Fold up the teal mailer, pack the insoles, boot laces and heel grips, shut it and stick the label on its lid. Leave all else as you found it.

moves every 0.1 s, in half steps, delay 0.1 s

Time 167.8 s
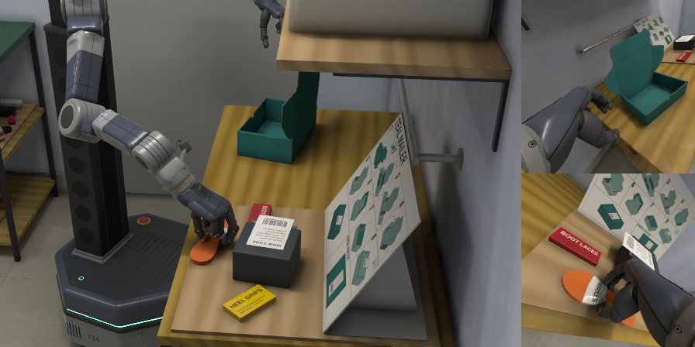C529 R479730595506600499596494474034t515519624i523568625m507568624r490540561l479540555e398693655 L510691780497592461419521555039t515480624i524426625m506426625r490459566l479461559e446660878

R496402503t500509499i500493499m499495499l500500498
R497398510t500508499i500493499m499495499r500501497l500500498
R500410522t500507499m500495500r500501497l500501498
R506434546t500504499m500497500l500501498e492492494
R510460570500502500500t500503500i500497500r500501499
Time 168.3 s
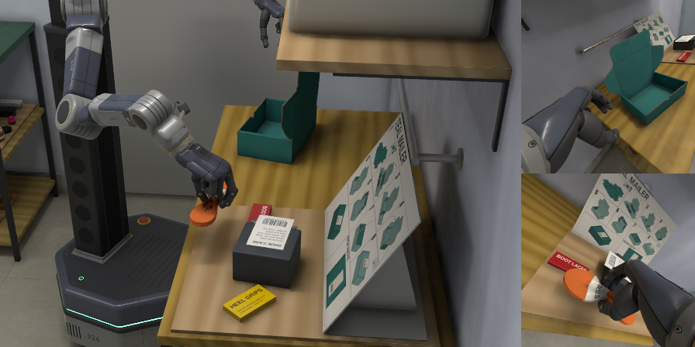C529 R479707600507600498596493474024t515524624i524562625m506563624r490541557l478541552e396688652 L510690780497592461419521555039t515480624i524426625m506426625r490459566l479461559e446659878

R511482590t500502500m500498500l500501500
R513494603t500501500m500499500r500501502l500500502
R513498607m500498500r500500503l501499503
R515500608r500499504l501499503
R513500607500502500500i500498500r500499503l501499503e503526530
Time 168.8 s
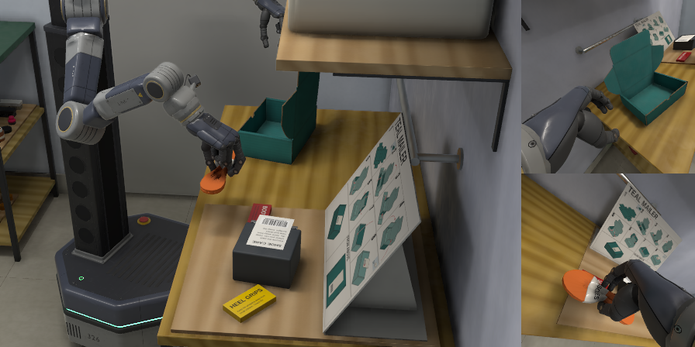C529 R483705625507600498596493473027t515521624i524562625m506563625r490542559l479540554e395696658 L510690780497592461419521555039t515480624i524426625m506426625r490459566l479461559e446659878

R513498607t501502500m500499500r500499503e504522527
R513498607l500499502e512520526
R515500608502502501500r500500502e516518526
R516500606t500503500l500500501
R517500605l500500501
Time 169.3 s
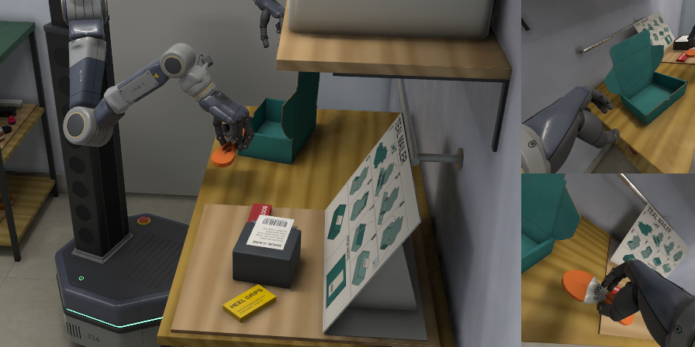C529 R488705657507600498595493471028t515520625i524562626m506563625r491540563l479539557e398703668 L510690780497592461419521555039t515480624i524426625m506426625r490459566l479461559e446659878

R521502605r499500501
R527504603
R532506601500502500500e546496507
R537506599r500500501e554490505
R540506598e561486508
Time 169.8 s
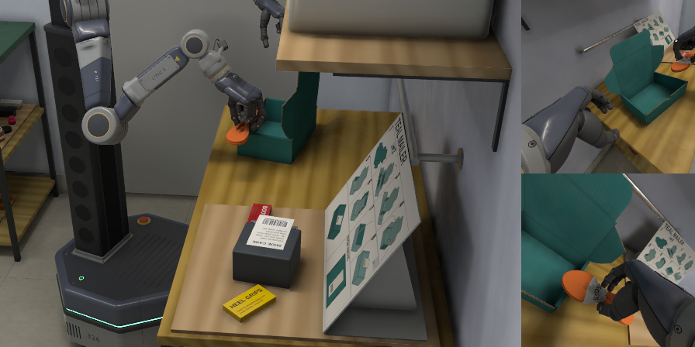C529 R496706686507600498595493470028t515520625i524562626m506563625r490540564l478539558e409704672 L510690780497592461419521555039t515480624i524426625m506426625r490459566l479461559e446659878

R542508599e564486514
R541508597502502501500l500500501e569484519
R540508598e570482526
R540508598501502498500e569478532
R537506590e563478534
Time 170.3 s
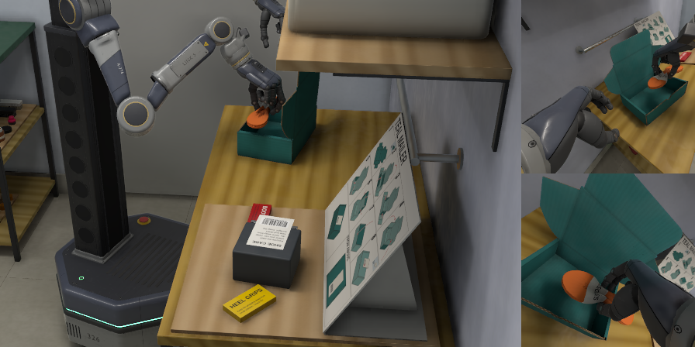C529 R507708710506600498595494469028t515520625i524562626m506563625r490540565l478539559e425700676 L510690780497592461419521555039t515480624i524426625m506426625r490459566l479461559e446659878

R521504555
R504500518
hold
hold
hold
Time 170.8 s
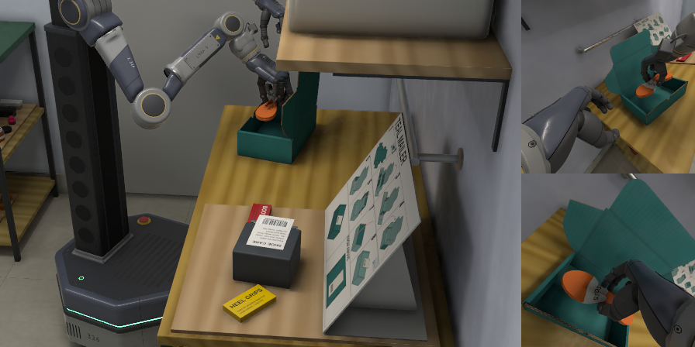C529 R511709720507600498594493468028t515520625i524562626m506563625r490540565l478539559e433697681 L510690780497592461419521555039t515480624i524426625m506426625r490459566l479461559e446659878

hold
R496500498
R496500496
hold
hold
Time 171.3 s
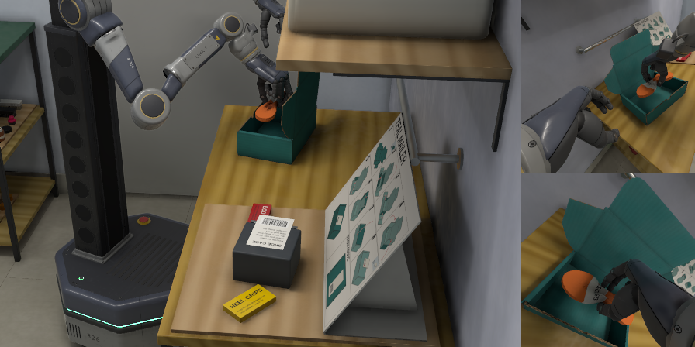C529 R511709720507600498595493468028t515520625i524562626m506563625r490540565l478539559e433697681 L510690780497592461419521555039t515480624i524426625m506426625r490459566l479461559e446659878

hold
R509536496
R518576491
R511594492
R502590496e462524508
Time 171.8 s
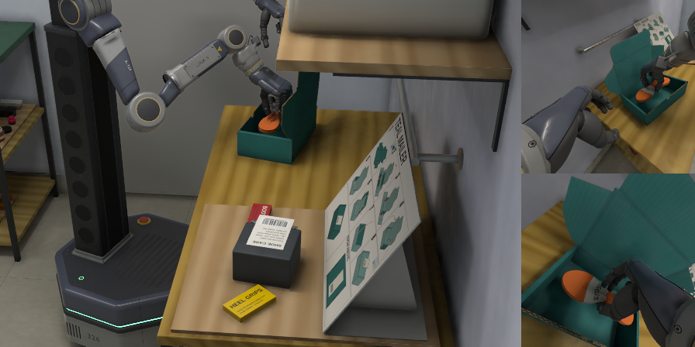C529 R514723719506600498595493468028t515520625i524562626m506563625r490540565l478539559e427702682 L510690780497592461419521555039t515480624i524426625m506426625r490459566l479461559e446659878

R497568501e473516504
R497544501m500499500l501500500
R496522498t500501499i500503500m500504500
Rt500496500i500513501m500513501r500500501
Rt500492500i499519500m500518500l500500501
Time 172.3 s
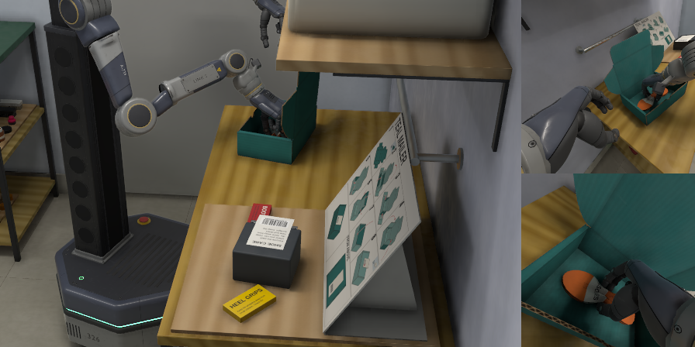C529 R514734719507600498595493468034t515519624i524567626m507568626r490540565l479539559e423704683 L510690780497592461419521555039t515480624i524426625m506426625r490459566l479461559e446659878

Rt500492500i499517499m500516499
Rt500492500m500508499
Rt500494500i500503500
hold
Ri500499500
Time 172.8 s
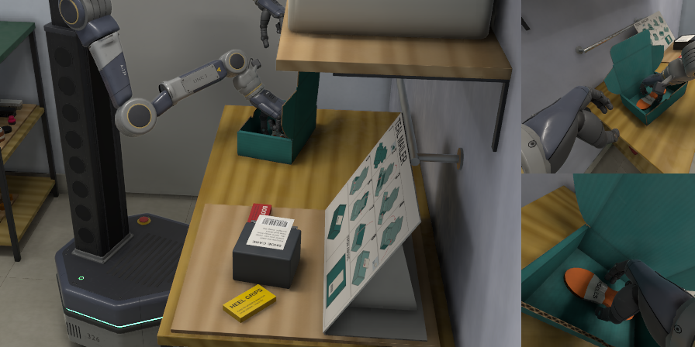C529 R514734719507600498595493468058t515510625i524582626m507582625r490540566l478539560e423704683 L510690780497592461419521555039t515480624i524426625m506426625r490459566l479461559e446659878

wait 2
R498482499
R498460499t501499499
R497440501t500501500
R496426500t500502500
R493420501
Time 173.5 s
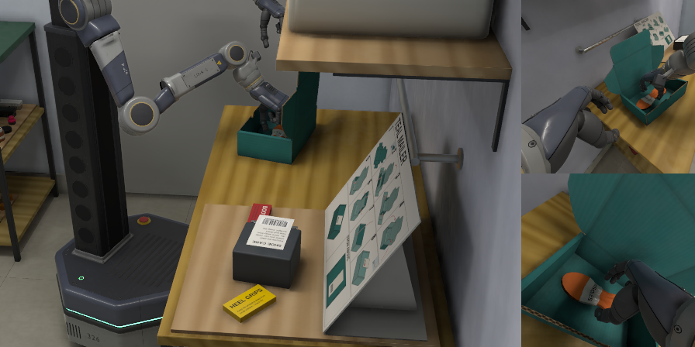C529 R514724719507600498595493468058t515509624i524582625m507582625r490540566l478539560e427702682 L510690780497592461419521555039t515480624i524426625m506426625r490459566l479461559e446659878

R492420498m500501500e538470488
R479430489e522476482
R464442473499498502500
R456466444499496502500
R455486419501496503500
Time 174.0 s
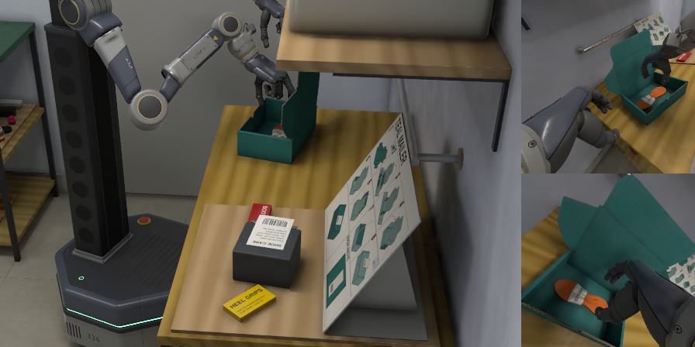C529 R509707717506600498595493469057t515511624i524582625m507583625r490540566l478539560e431697679 L510691780497592461419521555039t515480624i524426625m506426625r490459566l479461559e446659878

R454498410501496503500
R455498408e430518474
R455498408502496501500e433514478
R456498409501496503500
R458498410499496502500
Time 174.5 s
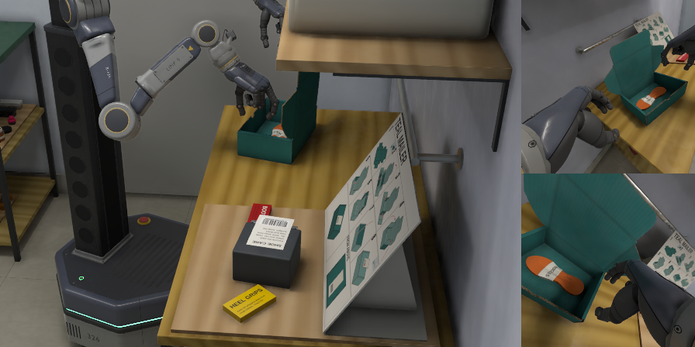C529 R496705690505600499596495473057t515511624i524582625m507583625r490540566l478539560e410703672 L510690780497592461419521555039t515480624i524426625m506426625r490459566l479461559e446660878

R464498408499496502500
R473498406501496503500
R488500404501496503500
R504500403499496502500e488478467
R513500403499496502500e497472461
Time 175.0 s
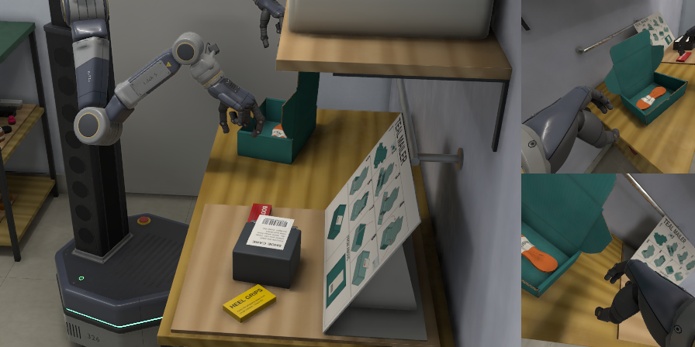C529 R490705665503600500597497477057t515511624i524582625m507583625r490540566l478539560e402702667 L510690780497592461419521555039t515480624i524426625m506426625r490459566l479461559e446659878

R516500401500496500500e504470462
R520500403500496500500
R520500403500496500500
R520500403500496500500
R518500402499496502500
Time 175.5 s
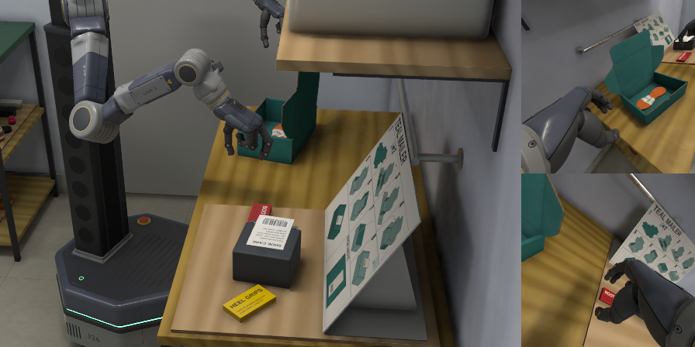C529 R495705637502600500598498481057t515511624i524582625m507583625r490540566l478539560e405692657 L510690780497592461419521555039t515480624i524426625m506426625r490459566l479461559e446659878

R519500404
R519500404500498500500
R518500411500496500500
R510500445
hold
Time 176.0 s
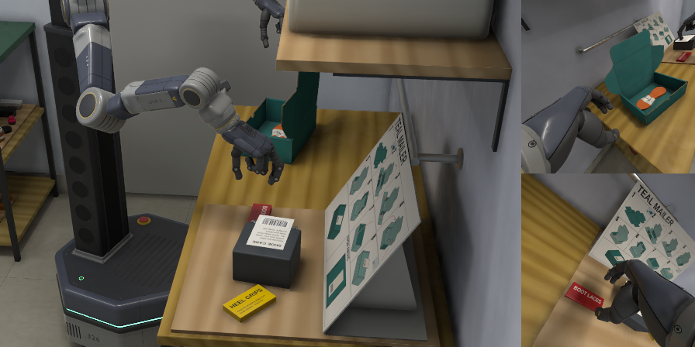C529 R500705613500600501599500484057t515511624i524582625m507583625r490540566l478539560e411682650 L510690780497592461419521555039t515480624i524426625m506426625r490459566l479461559e445659878

hold
hold
R497500501
hold
R500516504
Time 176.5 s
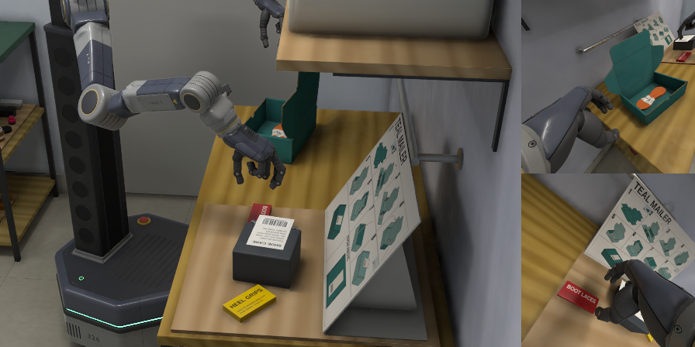C529 R500706611501600500599500484057t515511624i524582625m507583625r490540566l478539560e412681650 L510690780497592461419521555039t515480624i524426625m506426625r490459566l479461559e445659878

R500544513
R500564518e489528517
R500568518
R499568515
R499570511
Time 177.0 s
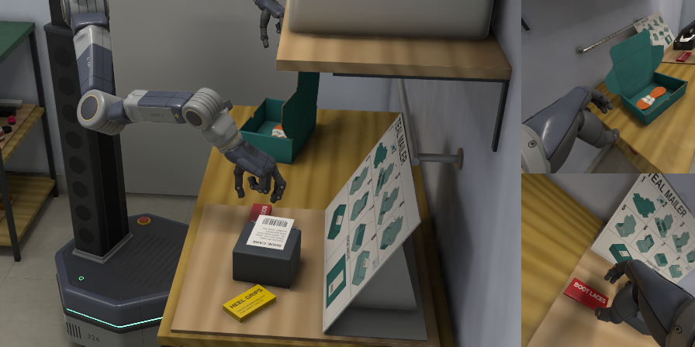C529 R501720614500600500599500484057t515511624i524582625m507583625r490540566l478539560e410688654 L510690780497592461419521555039t515480624i524426625m506426625r490459566l479461559e445659878

R499562506t500508500i500492500m500492500
R498548504t500512500i500488500m500488500
R497530501t500512500i500488500m500488500
Rt500511500i500488500m500488500
Rt500501500i500499500m500501500
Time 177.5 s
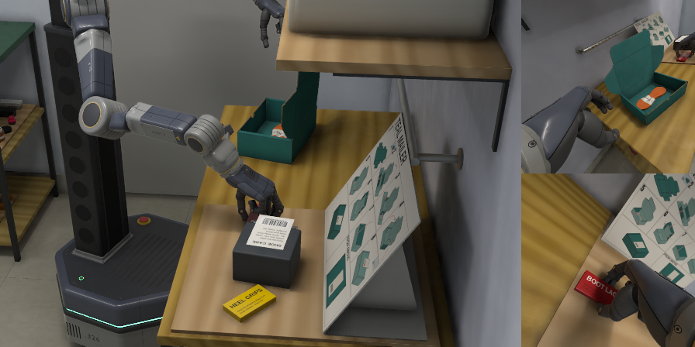C529 R501732616501600500599499484040t515518625i524573626m507573625r490540566l478539560e410692657 L510690780497592461419521555039t515480624i524426625m506426625r490459566l479461559e445659878

R497506501t500503499m500501499r500500498l501500498
Rr500500497
Rl501500497
Rr500500497
R497496501
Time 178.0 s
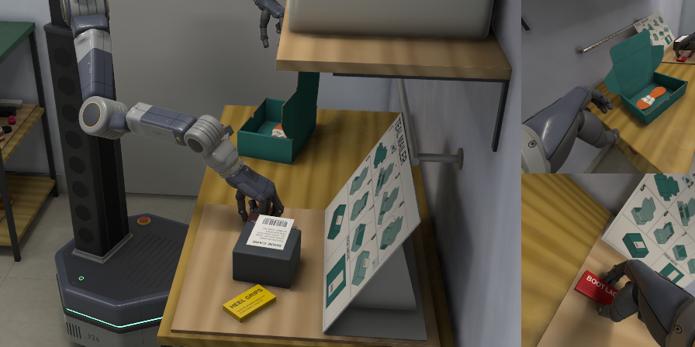C529 R501733616501600500599499484042t515518624i524574626m507575625r490540563l479539557e410692657 L510690780497592461419521555039t515480624i524426625m506426625r490459566l479461559e446659878

R497482501m499499500r500501498l500501498
R497452501
R498416499t501504500i500497499m500497500
R496402503e503466472
R495406511
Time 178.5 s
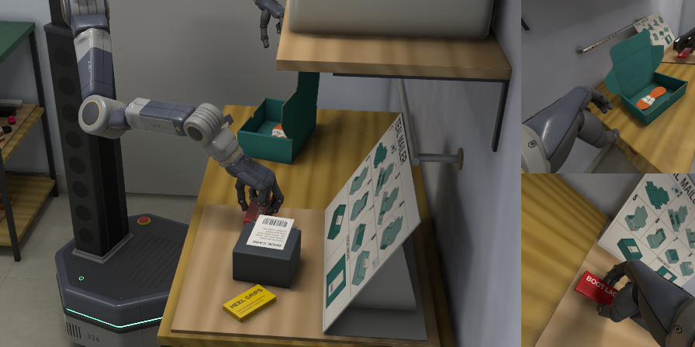C529 R501720616501600500599499484041t515518624i524574625m506574625r490541561l479540555e410687654 L510690780497592461419521555039t515480624i524426625m506426625r490459566l479461559e445659878

R491422527
R486444549500502500500
R483468570500504500500
R477488589502504501500
R475496599502504501500
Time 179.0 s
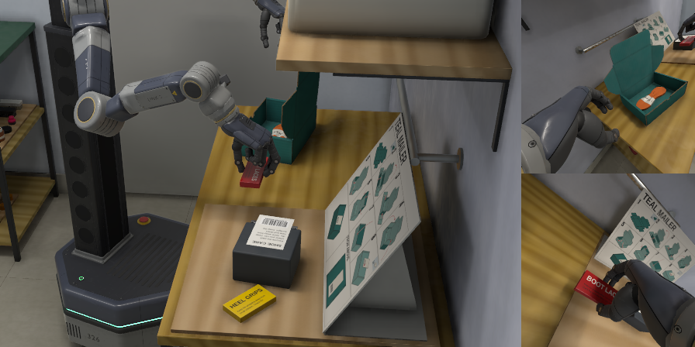C529 R498704628501600500598499482041t515518625i524573625m507574625r490541561l479540555e407690655 L510690780497592461419521555039t515480624i524426625m506426625r490459566l479461559e445659878

R475500599500504500500e482534527
R475500599500504500500e484530528
R476500602502504501500e491530531
R478500601502504501500e497528532
R481502600501504503500e503524530
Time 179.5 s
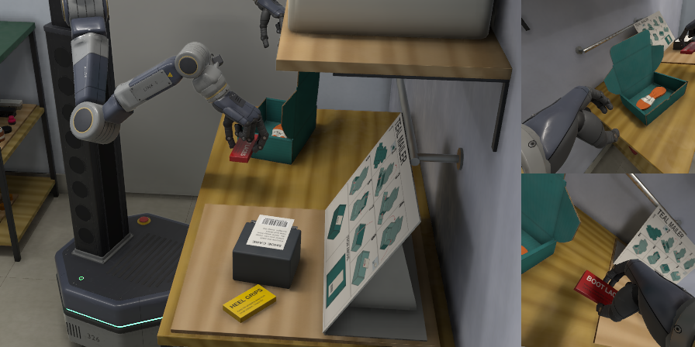C529 R491705656501600500598499478041t515518625i524573625m507574625r490541561l479540555e403700664 L510690780497592461419521555039t515480624i524426625m506426625r490459566l479461559e446659878

R489502597499504502500e512518526
R505504597500504500500e523510521
R522506594502504501500e538502514
R535508591502504501500e553494511
R543508589500504500500e559490512
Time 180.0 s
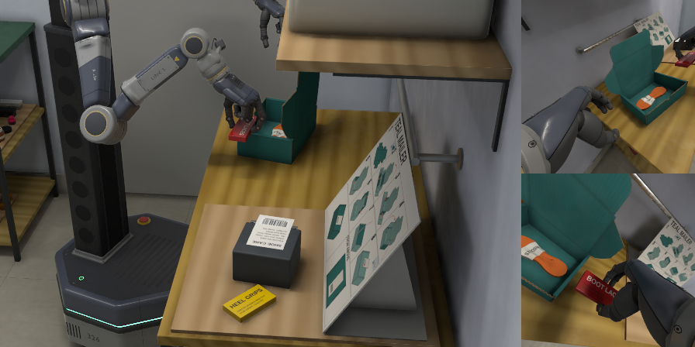C529 R493706683500600500596500474041t515518625i524573625m507574625r490541561l479540555e411702669 L510690780497592461419521555039t515480624i524426625m506426625r490459566l479461559e446659878

R546508590500504500500e563486516
R546508590500504500500e568484521
R546508590501504498500e568482525
R545508590501504498500e567480531
R545508590500504500500e566478538
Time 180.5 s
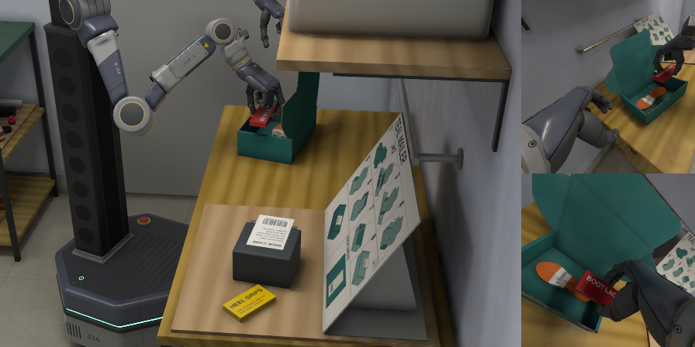C529 R505708705500600500595500470041t515518625i524573625m507574625r490541561l479540555e426698674 L510690780497592461419521555039t515480624i524426625m506426625r490459566l479461559e446659878

R535506569e551482532
R515502532501502498500
hold
hold
hold
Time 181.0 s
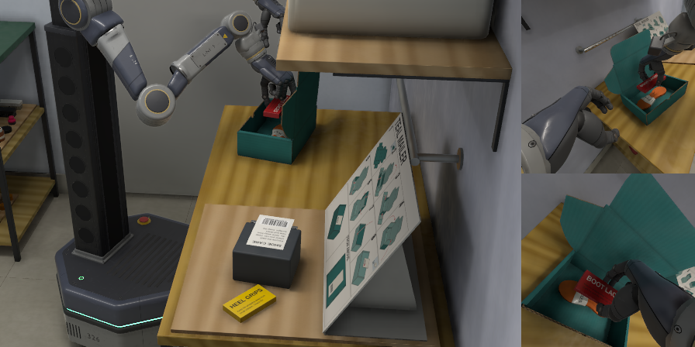C529 R513710720500600500595500468041t515518625i524573625m507574625r490541561l479540555e436694680 L510691780497592461419521555039t515480624i524426625m506426625r490459566l479461559e446659878

hold
R504532497
R508566493
R505580494
R499576497
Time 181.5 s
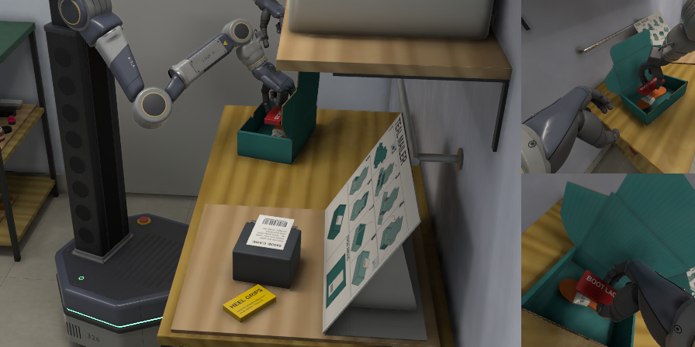C529 R514719719500600500595500468041t515518625i524573625m507574625r490541561l479540555e431699681 L510690780497592461419521555039t515480624i524426625m506426625r490459566l479461559e446659878

R498560499e476516504
R498540499i499498500e487508500
R498520499t500501500i500499500m500499500
Rt500499500i500501500m500501500
Rt500497500i500502500m500502500
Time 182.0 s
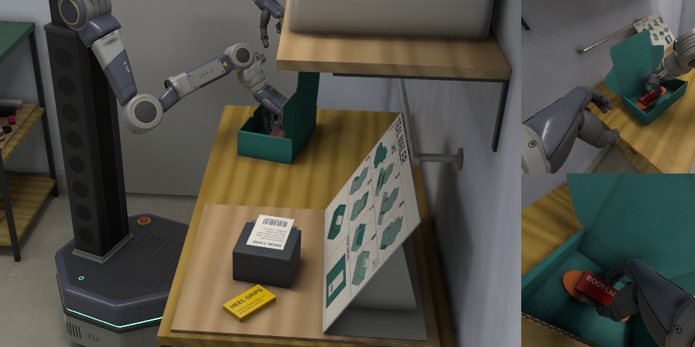C529 R515731719500600500595500468042t515518625i524574625m507574625r490541561l479540555e427701682 L510690780497592461419521555039t515480624i524426625m506426625r490459566l479461559e446659878

R496502500t500496500i500503500m500503500
Rt500495500i500504500m500504500
Rt500496500i500506500m500506500r500500502l500500502
Rr500499503
hold
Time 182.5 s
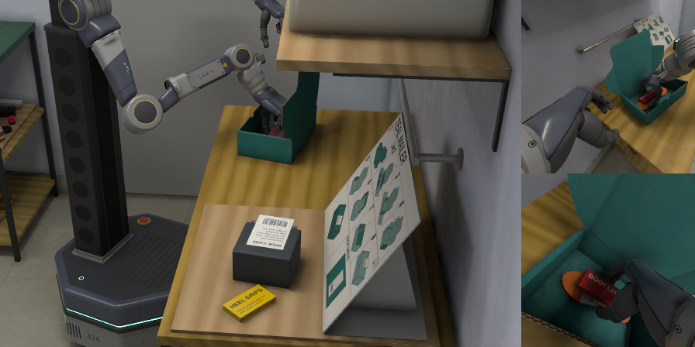C529 R514731719500600500595500468053t515512625i524580625m507580625r490541562l479540556e427702682 L510690780497592461419521555039t515480624i524426625m506426625r490459566l479461559e446659878

Rr500500502l500500502
Rr500500502
hold
hold
Rl500499501
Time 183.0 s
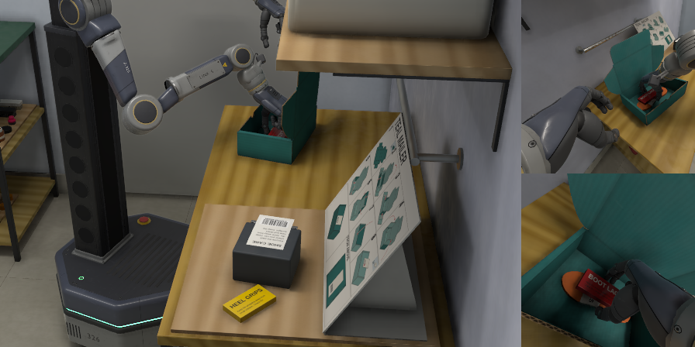C529 R514731719500600500595500468055t515512625i524582625m507582625r490540565l478540558e427702682 L510690780497592461419521555039t515480624i524426625m506426625r490459566l479461559e446659878

hold
hold
hold
Rl501500500
R496494498
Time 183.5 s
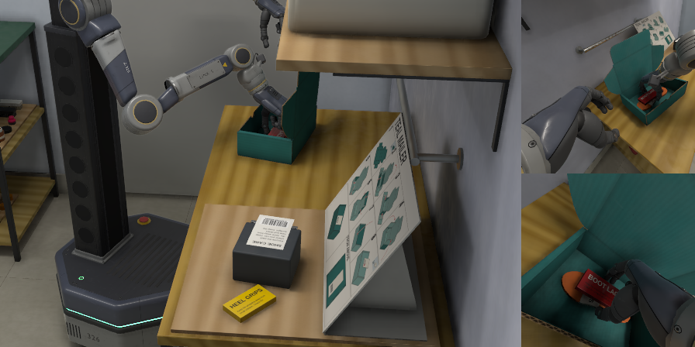C529 R514731719500600500595500468055t515512625i524582625m507582625r490540566l478539559e427702682 L510690780497592461419521555039t515480624i524426625m506426625r490459566l479461559e446659878

R496476498
R498456499
R497444501
R495438502
R496436500
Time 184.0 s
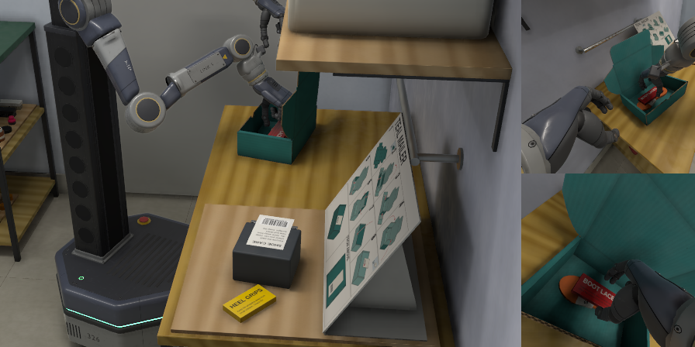C529 R514722719500600500595500468056t515512625i524582625m507582625r490540566l479539559e431698681 L510690780497592461419521555039t515480624i524426625m506426625r490459566l479461559e446659878

R490438497t500495500i500505500m500505500e525474490
R475440487500504500500t500494500i500507500m500506500e514480485
R460448469500508500500
R454470441500510500500
R452490418500512500500
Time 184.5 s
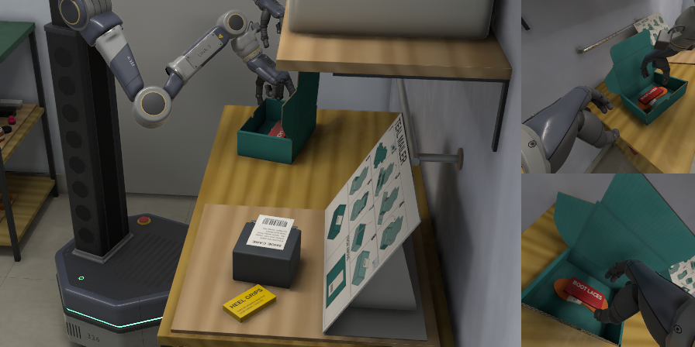C529 R508706714501600500593499464067t515506625i524588625m507587625r490540566l479539559e431696677 L510691780497592461419521555039t515480624i524426625m506426625r490459566l479461559e446659878

R453498407500514500500
R453500407499514502500e441518475
R453500407499512502500e442516478
R452500409500512500500e440516486
R452500409500514500500e442514491
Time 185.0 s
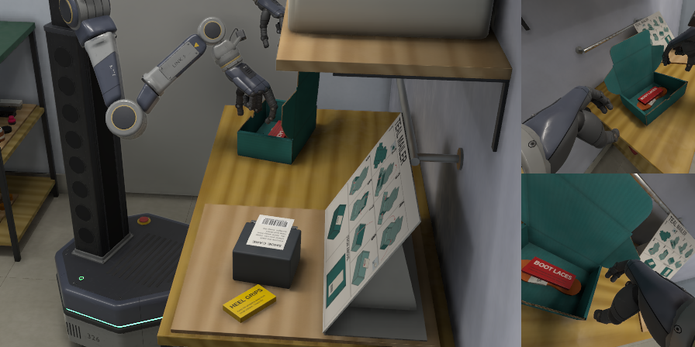C529 R495706689500600500588500453067t515506625i524588625m507588625r490540566l479539559e414702671 L510690780497592461419521555039t515480624i524426625m506426625r490459566l479461559e446660878

R453498407500514500500
R453498407500512500500
R454500410499512502500
R454500410499512502500
R452500409500514500500e460502495
